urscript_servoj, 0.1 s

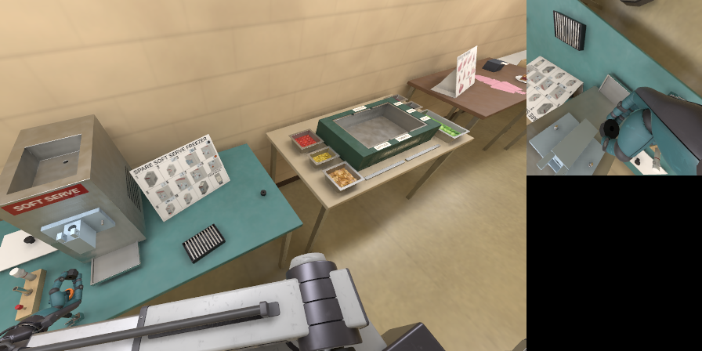R joints -71 79 236 -56 -81 -97, 469 607 244, 99 -11 3, 0 -22 -98, 25, tips 15 23 122, 24 63 123, 7 63 123, -8 29 64, -17 31 56. Torso joints 704. Base. Head -26 48. Camera 23 140 961, 60 -29 -75, -43 -90 0
servoj([-1.2477, 1.3754, 0.236, -0.9839, -1.4167, -1.7002])
rq_move(185)
set_thumb([0.015, 0.023, 0.122])
set_index([0.024, 0.063, 0.123])
set_middle([0.007, 0.063, 0.123])
set_ring([-0.008, 0.029, 0.064])
set_little([-0.017, 0.031, 0.056])
set_torso([0.704])
set_base([0.000, 0.000, 0.0000])
set_head([-0.4500, 0.8456])

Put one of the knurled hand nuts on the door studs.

servoj([-1.2105, 1.3746, 0.259, -1.0831, -1.3518, -1.8595])
rq_move(226)
set_thumb([0.016, 0.045, 0.115])
set_index([0.022, 0.052, 0.120])
set_middle([0.006, 0.052, 0.118])
set_ring([-0.009, 0.029, 0.063])
set_little([-0.017, 0.031, 0.057])
set_base([0.000, 0.000, 0.0001])
